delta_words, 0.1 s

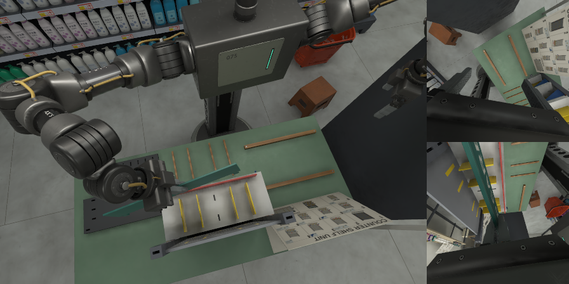R -89 579 93, 51 85 8, -29 8 95, 4. L 548 602 376, 0 100 0, -48 0 -88, 110. Base. Camera 1109, -1 93 36, 100 1 0

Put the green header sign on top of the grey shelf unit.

R right 39 up 39 near 18 cw 1 tipleft 2 close 4 L right 0 tipaway 0 B500500500
